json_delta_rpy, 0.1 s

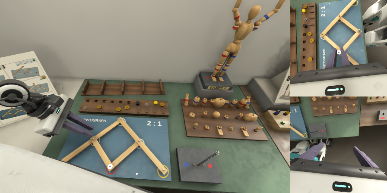R 280 -342 300, 0 0 -100, 0 -100 0, 128. L 283 296 103, 13 -41 -90, -96 -30 0, 16. Base. Head 16 50. Camera 144 21 565, 62 18 -76, 28 -96 0

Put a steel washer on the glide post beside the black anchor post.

{"left": {"position": {"x": -1.5, "y": -1.2, "z": -6.0}, "grip": 0.00}}
